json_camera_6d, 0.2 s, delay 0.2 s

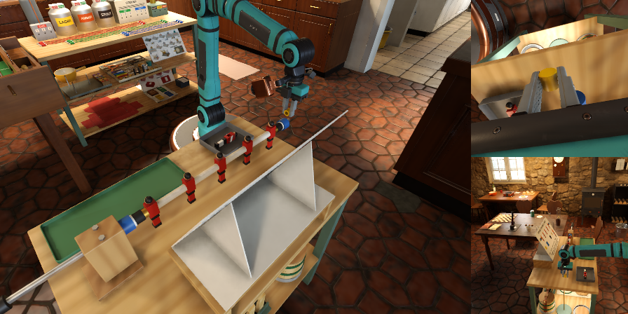R 204 -175 998, -1 75 67, 70 48 -53, 22. Base. Camera 672, 0 -75 -66
{"arm": {"position": [0.204, -0.175, 0.998], "rotation": [0.717, -0.461, 0.523, 0.698, 0.480, -0.532], "gripper": 0.022}, "base": [0.000, 0.000, 0.000]}

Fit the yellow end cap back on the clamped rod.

{"arm": {"position": [0.222, -0.153, 0.991], "rotation": [0.717, -0.464, 0.520, 0.697, 0.477, -0.536], "gripper": 0.012}, "base": [0.000, 0.000, 0.000]}
